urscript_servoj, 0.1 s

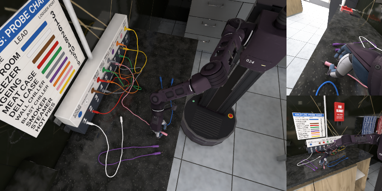R joints 96 -1 129 74 -63 -66 -77, 589 -288 28, -3 42 -91, 100 -5 -5, 13, tips 14 22 91, 14 58 91, 5 37 63, -8 34 56, -18 33 50. Torso joints 738. Base. Camera 876 -231 903, -43 -25 -87, -45 89 -3
servoj([1.6695, -0.0136, 2.2491, 1.2940, -1.1029, -1.1563, -1.3404])
rq_move(214)
set_thumb([0.014, 0.022, 0.091])
set_index([0.014, 0.058, 0.091])
set_middle([0.005, 0.037, 0.063])
set_ring([-0.008, 0.034, 0.056])
set_little([-0.018, 0.033, 0.050])
set_torso([0.738])
set_base([0.000, 0.000, 0.0000])

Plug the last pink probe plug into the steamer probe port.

servoj([1.6252, -0.0097, 2.2690, 1.2753, -1.0726, -1.1371, -1.3643])
set_middle([0.005, 0.037, 0.062])
set_little([-0.018, 0.033, 0.049])
set_torso([0.736])
set_base([0.000, 0.000, 0.0001])
